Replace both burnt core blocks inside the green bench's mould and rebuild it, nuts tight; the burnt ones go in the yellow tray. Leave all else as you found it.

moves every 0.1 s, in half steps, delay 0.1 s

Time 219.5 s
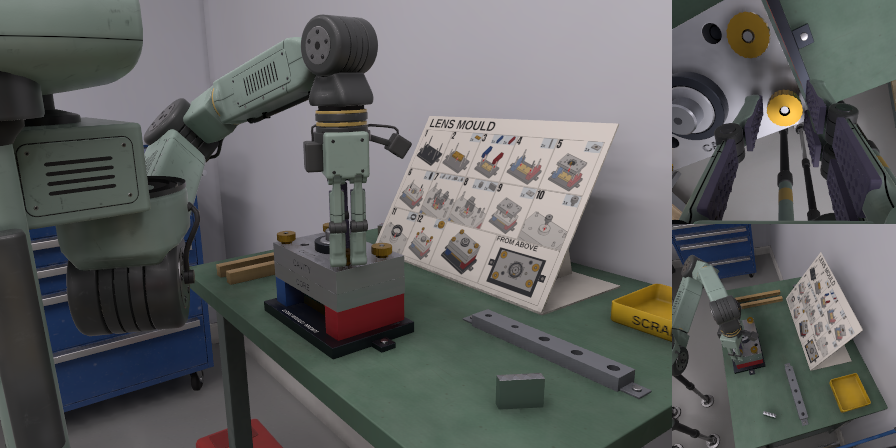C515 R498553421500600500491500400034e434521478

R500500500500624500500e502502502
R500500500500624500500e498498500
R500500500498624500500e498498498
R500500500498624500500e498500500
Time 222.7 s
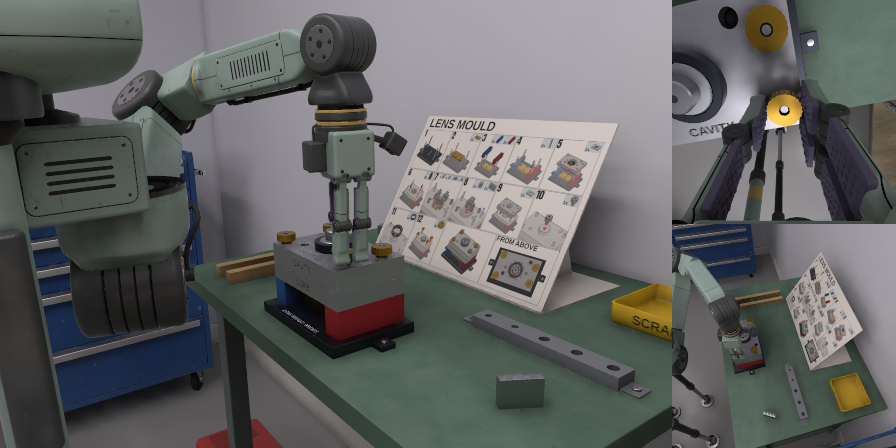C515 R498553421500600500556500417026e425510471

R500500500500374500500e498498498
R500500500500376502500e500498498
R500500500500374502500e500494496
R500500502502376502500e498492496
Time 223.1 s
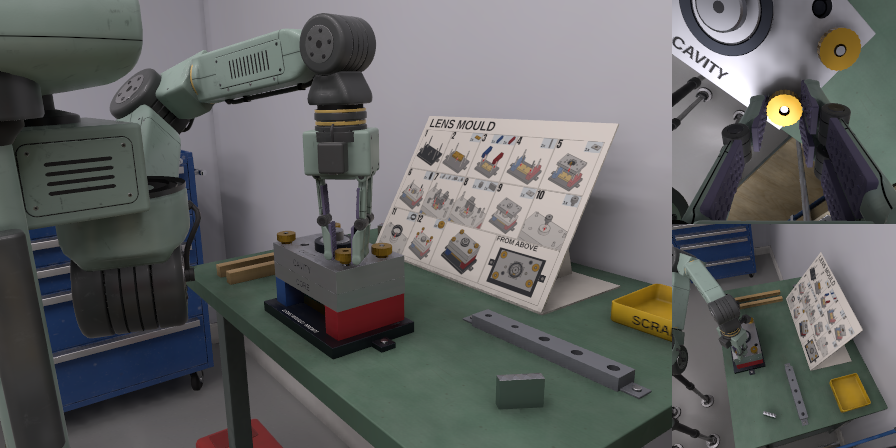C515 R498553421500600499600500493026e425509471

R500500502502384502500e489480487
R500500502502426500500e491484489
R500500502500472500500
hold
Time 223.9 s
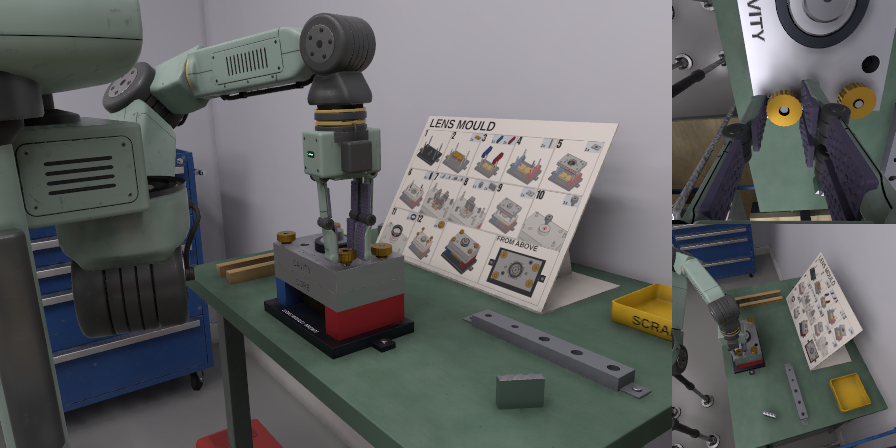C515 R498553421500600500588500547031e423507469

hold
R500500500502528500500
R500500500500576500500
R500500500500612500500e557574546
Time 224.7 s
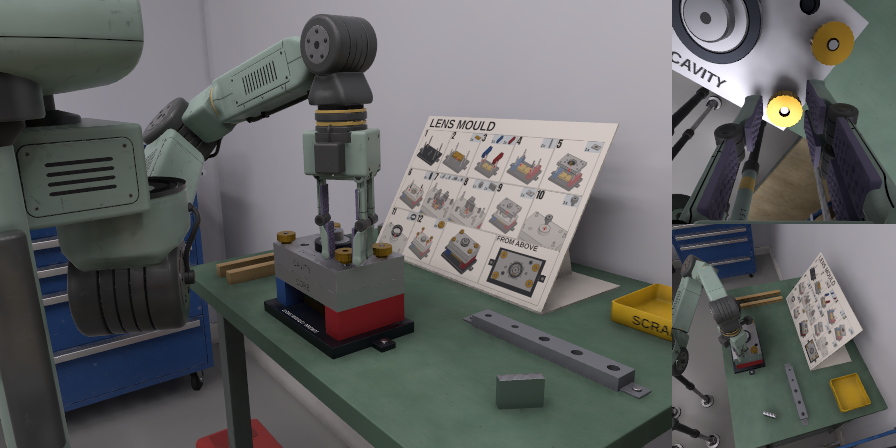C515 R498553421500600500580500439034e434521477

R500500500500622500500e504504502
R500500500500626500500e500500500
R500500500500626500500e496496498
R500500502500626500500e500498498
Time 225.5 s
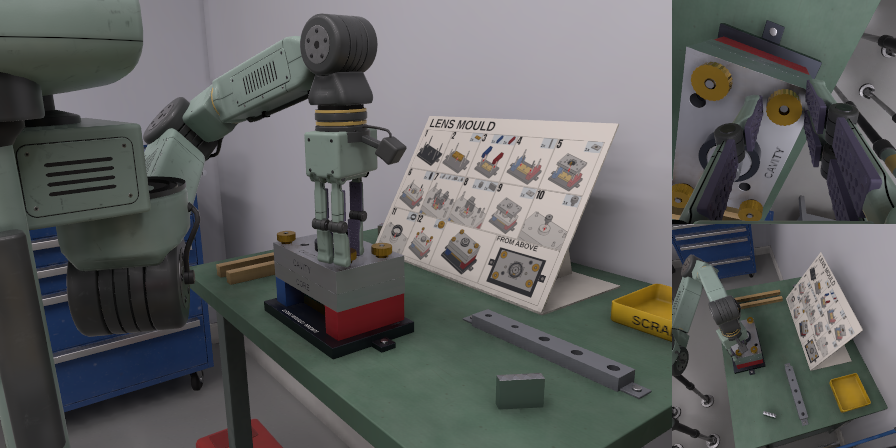C515 R498553421500600500424500435034e434521477

R500500500498626500500e504506502
R500500500500624500500e500500500
R500500500500626500500e500496498
R500500500500626500500e500498500
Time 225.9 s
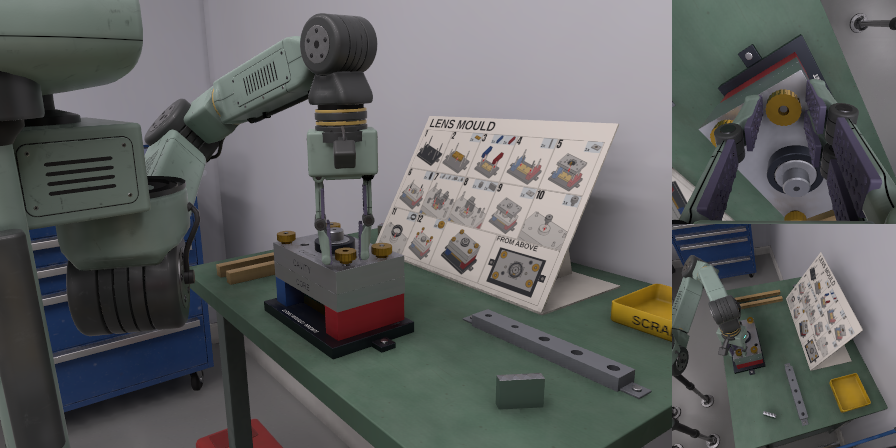C515 R498553421500600500402500520034e434521477

R500500500500624500500e502502500
R500500500500626500500e502504502
R500500500500624500500e500498498
R500500500500598500489e496494498
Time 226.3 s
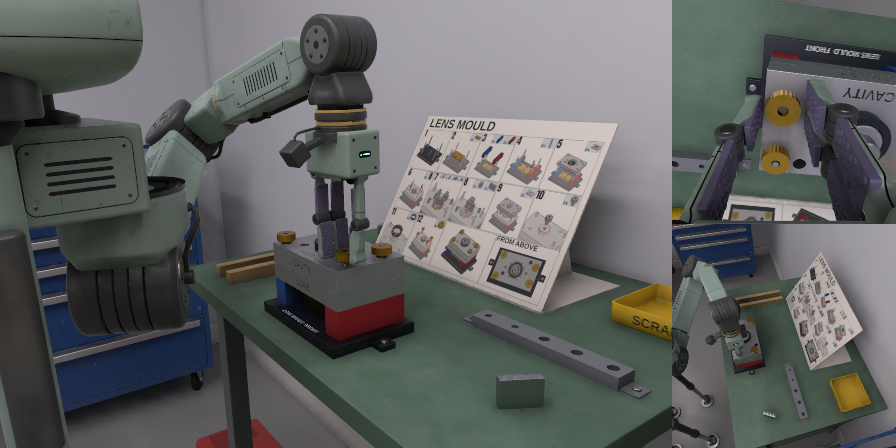C515 R498553421500600500455500589034e434521478

R500500500500550500500
hold
hold
R500500502500498500494
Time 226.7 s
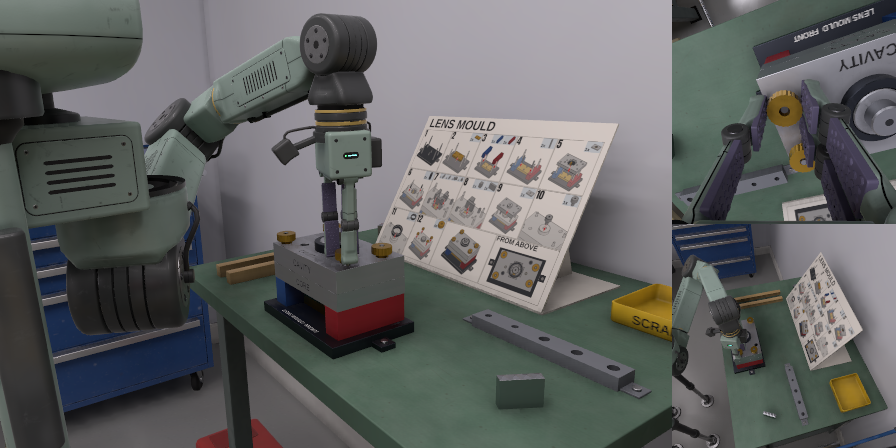C515 R498553421500600500476500597026e434521478

hold
R500500502500472500500e481478489
R500500502500424500500
R500500502500388500500
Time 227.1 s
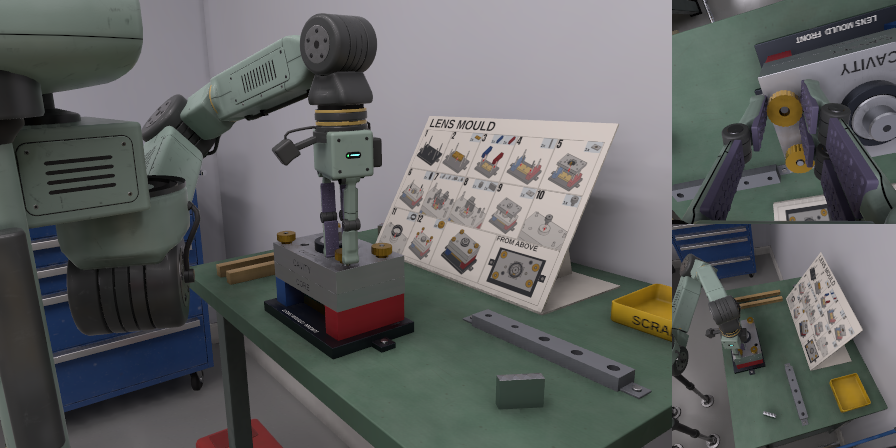C515 R498553421500600500454500589026e430516475

R500498502500374500500e466456472
R498498502500372502500e483478485
R498498502500374502500e496494496
R498498502502372500500e502500500
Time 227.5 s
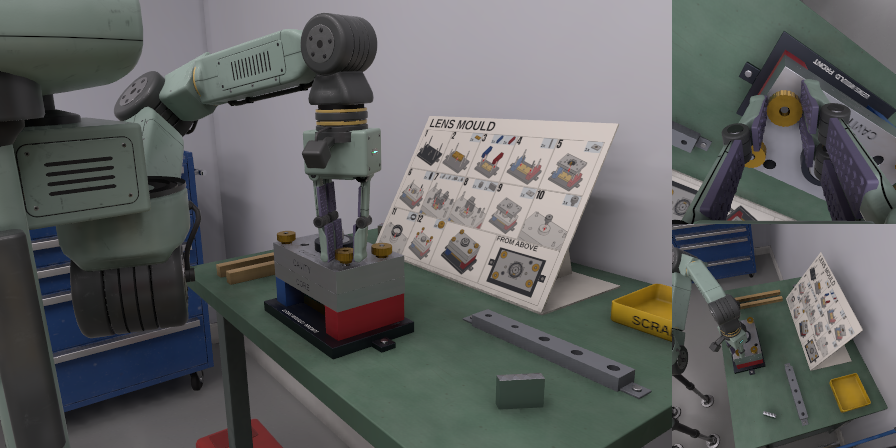C515 R498553421500600499402500520026e426510471

R498498502502374500500e500498498
R498498502500372502500e500496498
R498498502500372502500e502500500
R498496500500372502500e500498498
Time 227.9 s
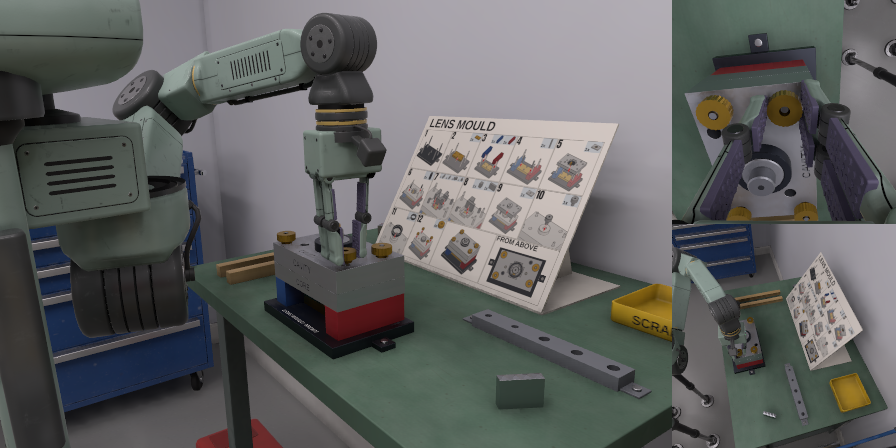C515 R499553421500600500423500436026e426510472

R498496500500374502500e500498498
R498496500502374500500e502500500
R498496500502374500500e500496498
R498496500500374500500e500496498
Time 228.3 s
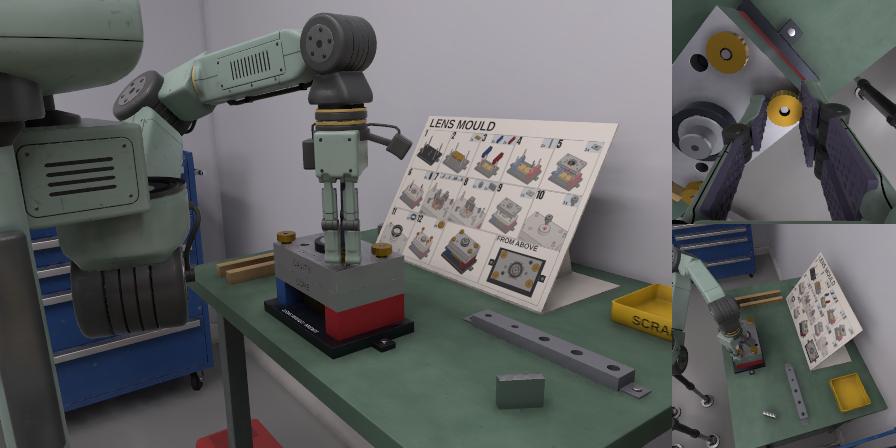C515 R498553421500600500502500400026e425510471

R498496500500372500500e500496498
R500496500500374500500e500496498
R500496500500376500500e500498498
R500494500500374500500e500498498
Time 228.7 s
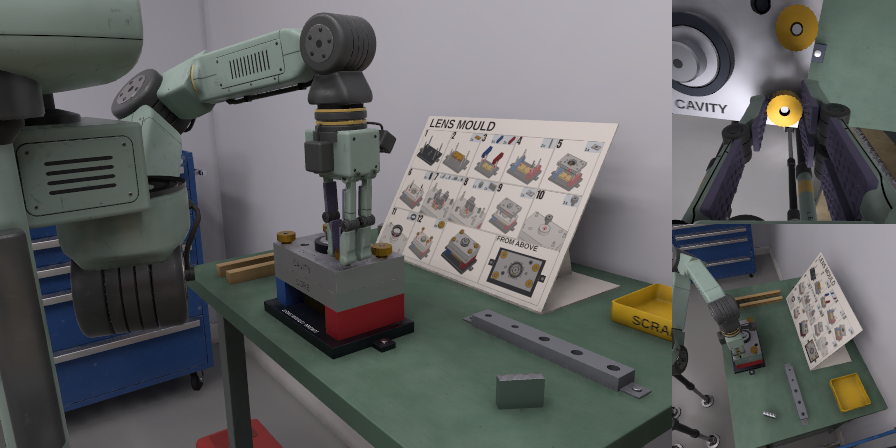C515 R498553421500600500580500441026e425510471

R500494500500376500500e500496498
R500494500500374500500e498492494
R500494500500372500500e491484489
R500494500500404500500e491482487
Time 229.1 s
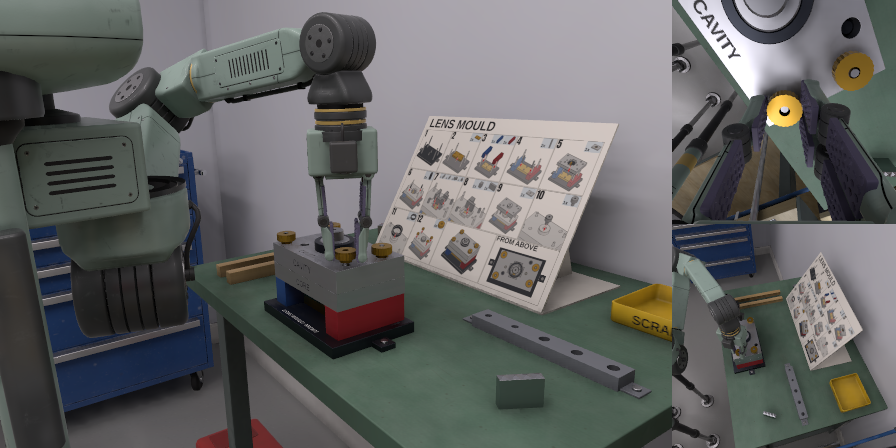C515 R498552421500600500596500527026e424508470

R500498500500452500500
hold
hold
hold
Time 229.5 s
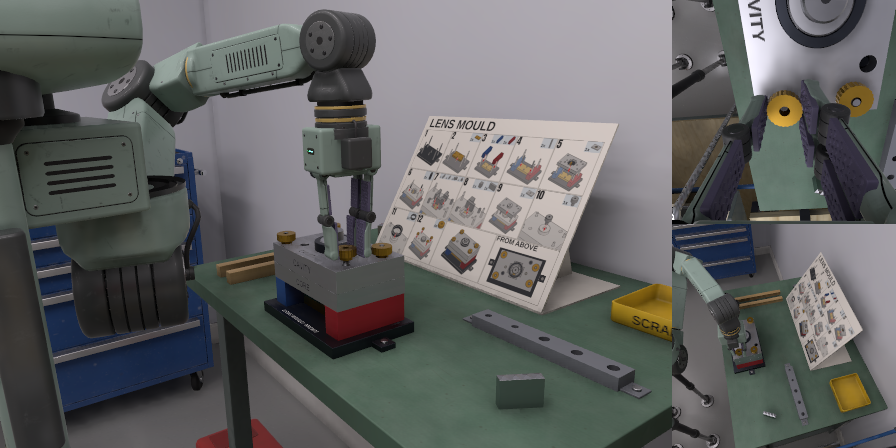C515 R498552421500600500588500547026e423506469

R500480500500508502500
R504462504500520502500
R523462516500552500500e546524523
R546478531500584500500e577550539
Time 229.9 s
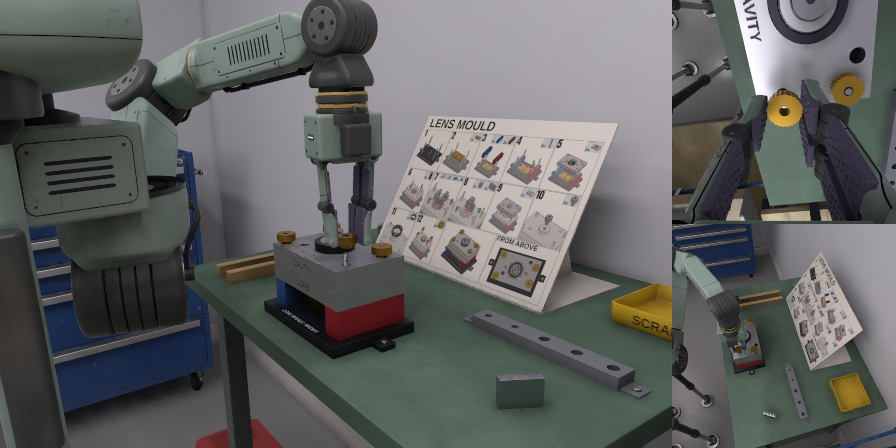C515 R500546422500600500595500531026e427508470

R567490541500604500500e597564541
R575498545500606500500e584548524
R578500548502610500500e569528511
R576502551502610498500e548504499
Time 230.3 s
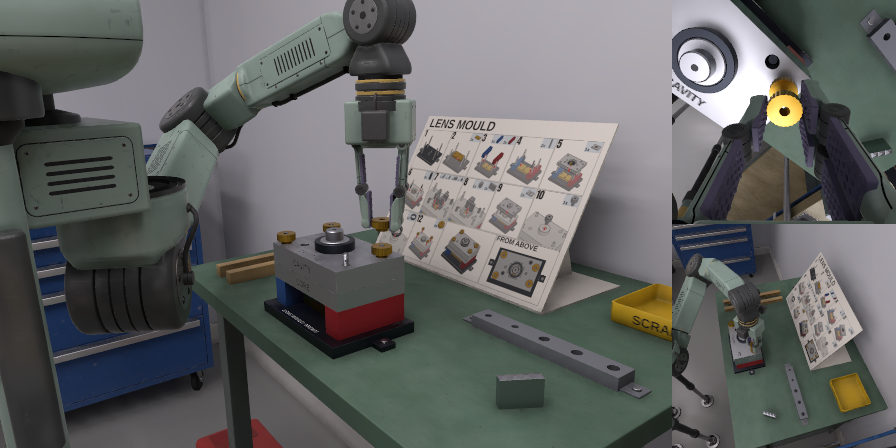C515 R515545431499600499590501456026e445518476

R571510545502608498500e536498497
R563520540500608498500e528498496
R550534532500608498500e522512502
R536550525500608498500e515522507
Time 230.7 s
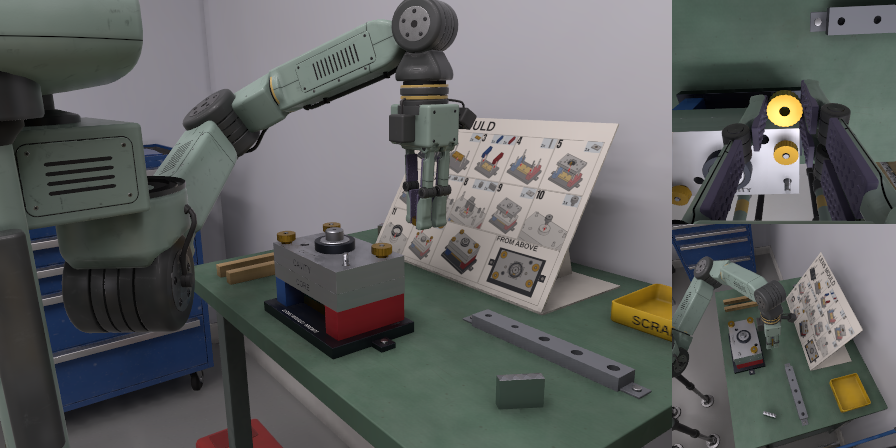C515 R528549440499600499532500405026e452519476

R521568515500608498500e499522510
R513582507500612498500e493532513
R506586504500610498500e491534513
R502588504500606498500e493544515
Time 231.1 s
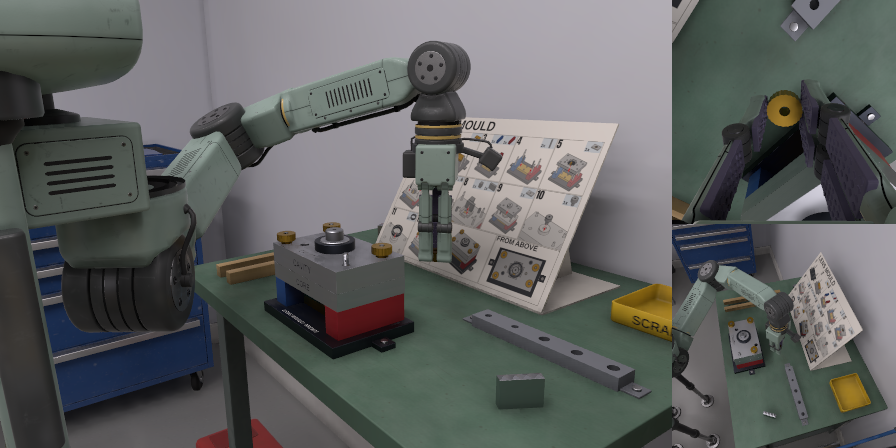C515 R531565442500600500456500410026e452525478

R502580504500592500500e491526511
R502566502500572500500e494520506
R500550500500544500500
R500534500498518500500
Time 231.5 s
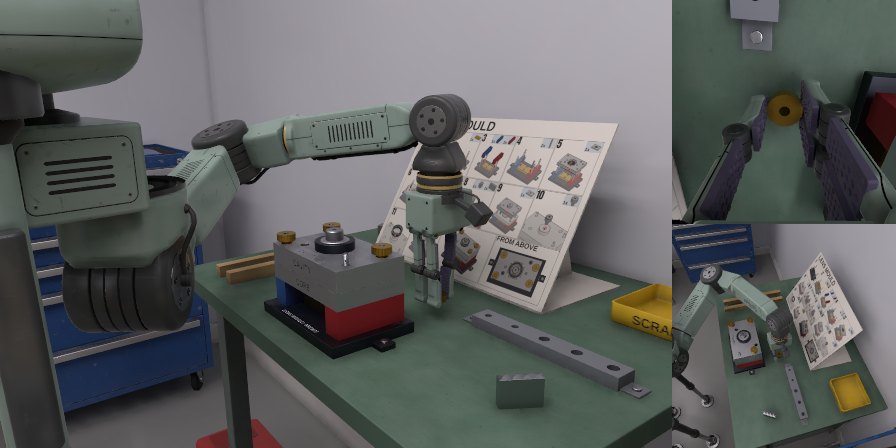C515 R532580442500600500417500445026e451531480

R500516500
R500506500500500500514
hold
hold
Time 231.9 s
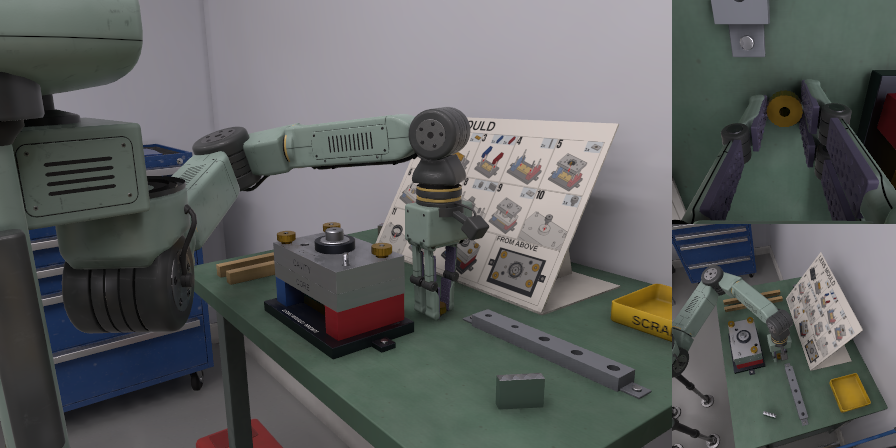C515 R532582442500600500416500446032e451532480

hold
hold
hold
R500480500500506500500
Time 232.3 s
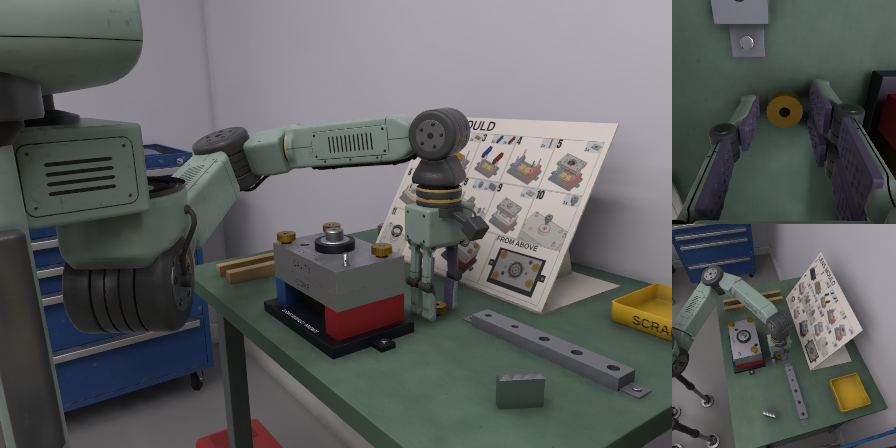C515 R532582442500600500416500446040e451532480

R500458500500518498500
R498436498500548498500e502478494
R498426498500580500500e501460488
R498420498500598502500e507466489
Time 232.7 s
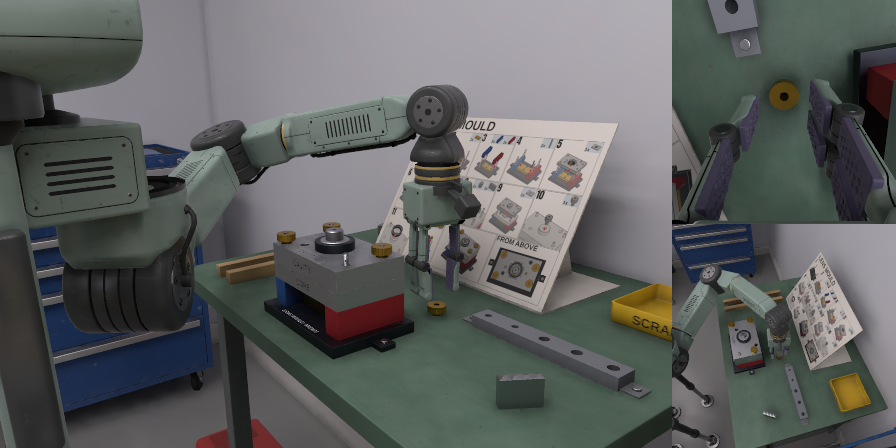C515 R531570442501600500403501477040e451527479

R498416498500606502500e507464487
R494418496498610500500e505470490
R487426491500610500500e499466488
R475440484500608500500e495478492
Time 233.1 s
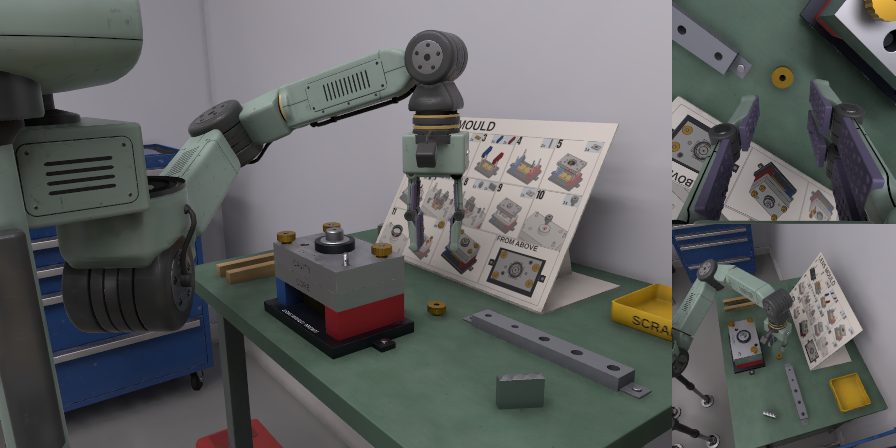C515 R530553441501600500414501552040e452520477

R464454479500606502500e486484495
R452470469500610502500e474488498
R441484462500610500500e464490499
R435498459500608500500e473516508
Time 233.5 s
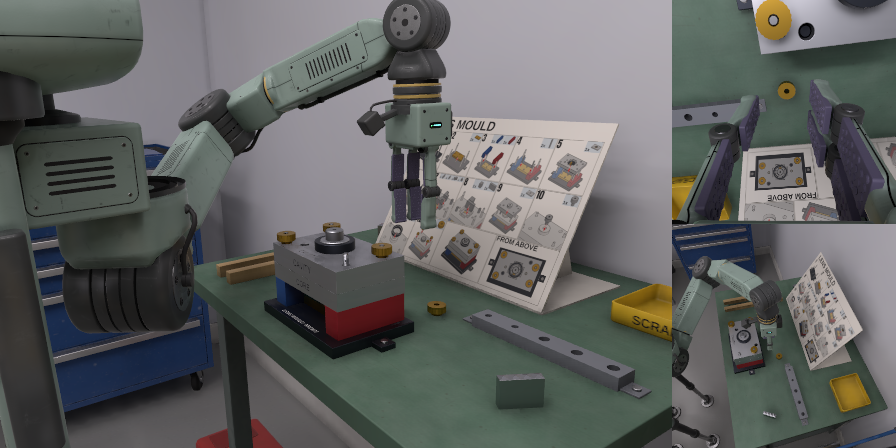C515 R521546435501600500474500597040e447518476

R437506460498606502500e475518510
R456522471498588502500e485524511
R475534484500564502500
R489538493500534502500
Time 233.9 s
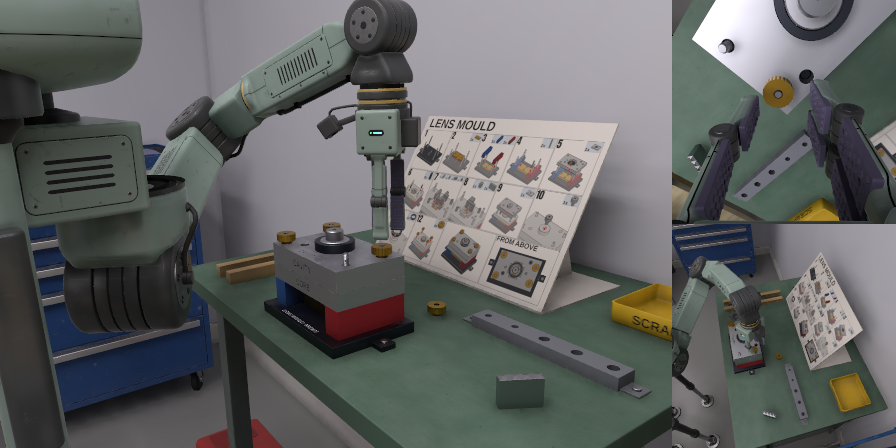C515 R511550429501600500537499593040e443523478

R498532498498512502500
R500518500
R500506500500500500500
hold
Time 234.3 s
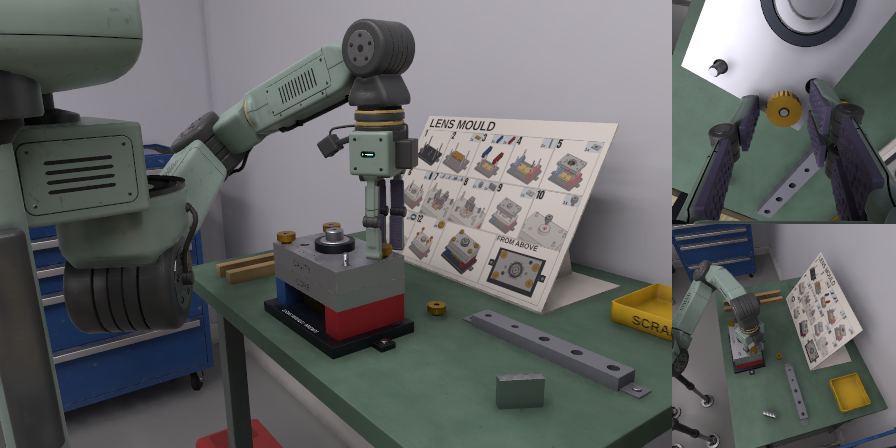C515 R510554429500600500542500591040e444527480

hold
R500500500500500500481
hold
hold
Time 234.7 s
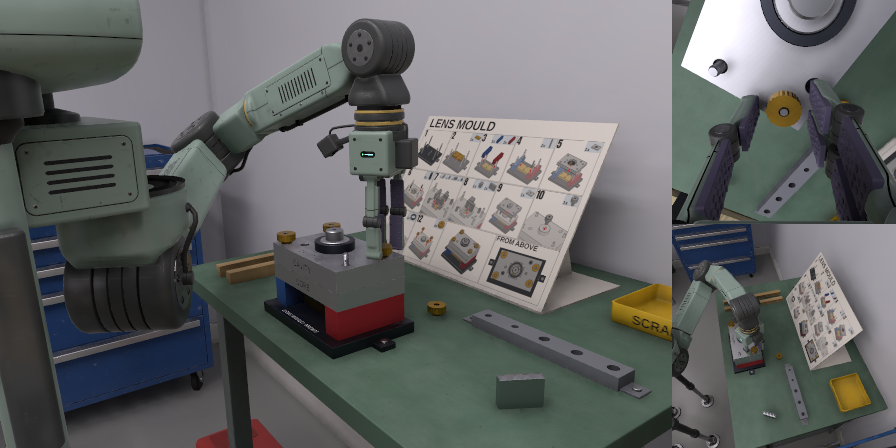C515 R510554429500600500542500591037e444527480

hold
hold
hold
hold
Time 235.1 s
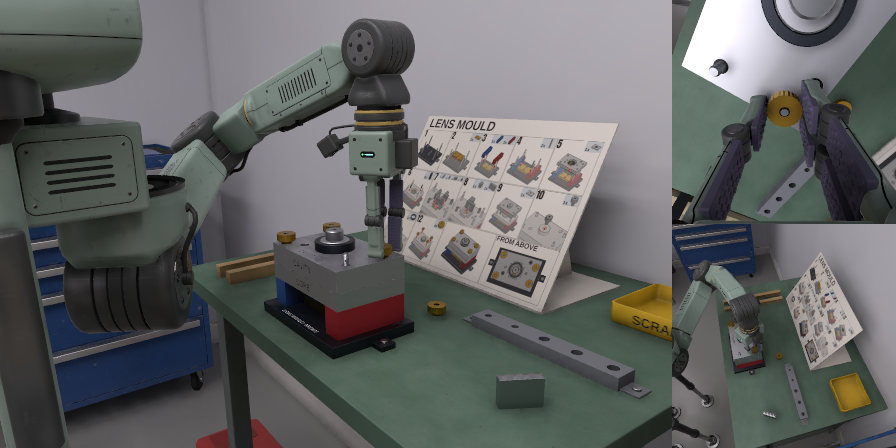C515 R510554429500600500542500591026e444527480

hold
R500500500500492500492
R500500500500450500500
R500500500500404500500e460440479
R500500502500382500500
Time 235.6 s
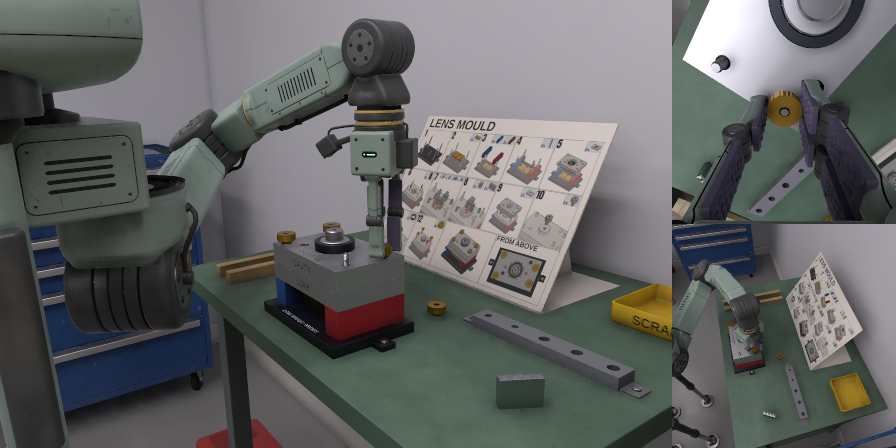C515 R510554429500600500519500598026e440521478

R500500502500378500500
R500500502500376500500e474458478
R500500502502378500500e491484491
R500500502502376500500e500498498
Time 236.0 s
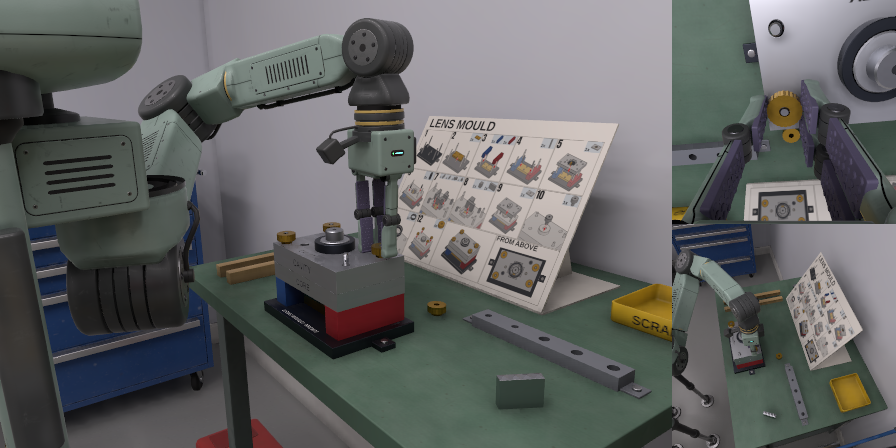C515 R511554429500600500436501577026e434512473

R500500502500376502500e502500500
R500500502500376502500e502500500
R498500502502376502500e502500500
R498500502502378502500e500498500
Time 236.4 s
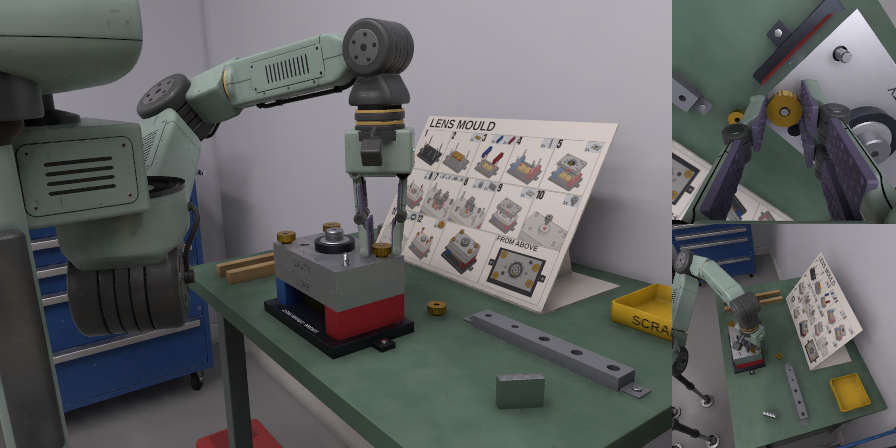C515 R511554429500600499400500499026e434512473

R498500502502374502500e498494498
R498500500500374502500e498494496
R498500500500378502500e498496498
R498500500500376500500e502504502
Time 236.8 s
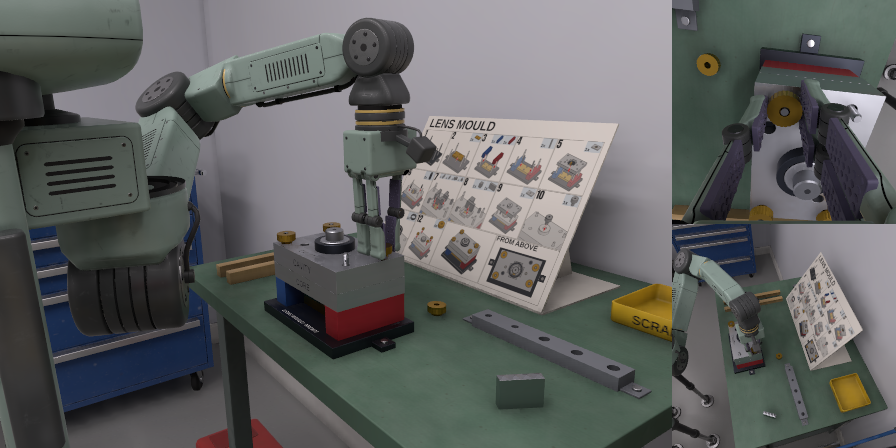C515 R511554429500600500438500422026e433511473

R498500500500374500500e504506504
R498500500500374502500e504506504
R498500500500378502500e502502502
R498500500500376500500e502502500
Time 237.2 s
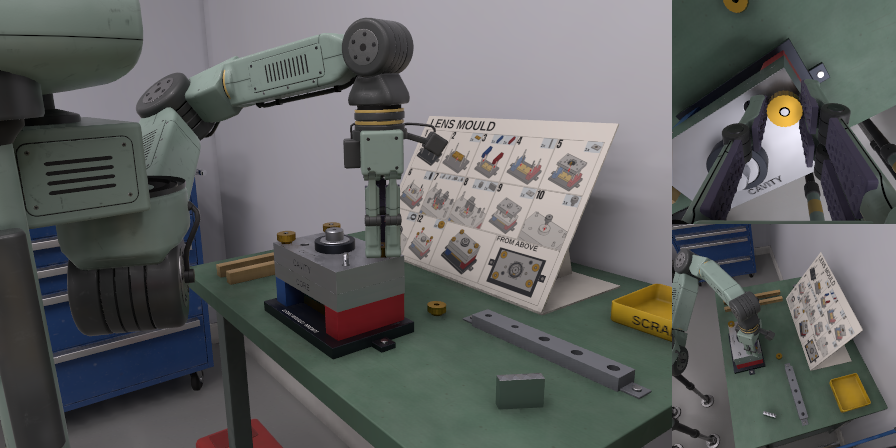C515 R511554429500600500523500403026e434511473

R498500500500378500500e500500500
R500500500500376500500e500498498
R500500500500376502500e500496498
R500500500500374502500e500494496
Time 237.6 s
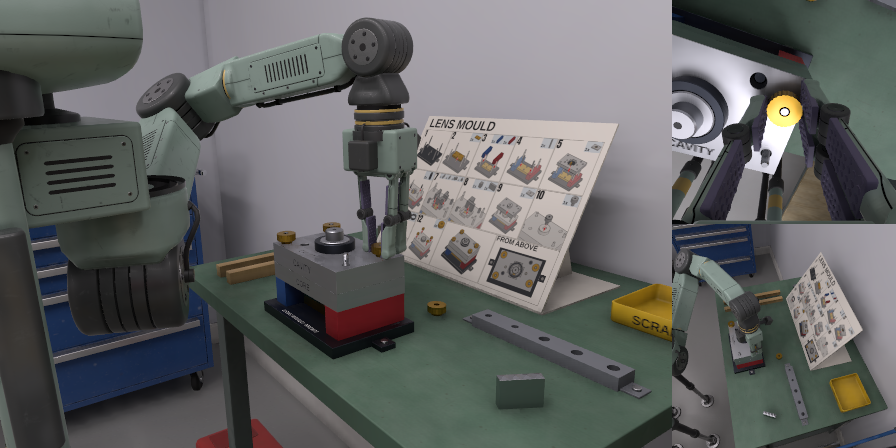C515 R511554429500600500590500456026e434511473

R500500500500376500500e498494496
R500500500502378500500e493484490
R500500500502384502500e491476487
R500500500500424502500
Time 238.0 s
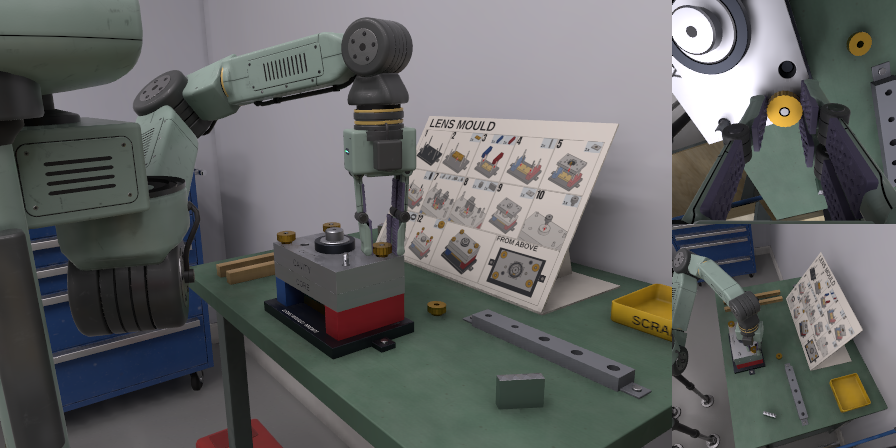C515 R510554429500600500591500541026e432508471

R500500500500470500500
hold
hold
R500500500500500500510
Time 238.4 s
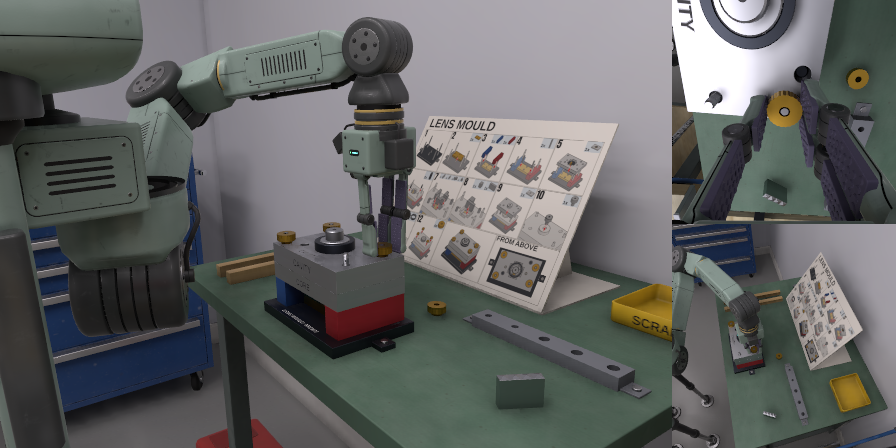C515 R510554429500600500579500561026e431507470

R500500500500500500508
hold
hold
R500500500500508500500
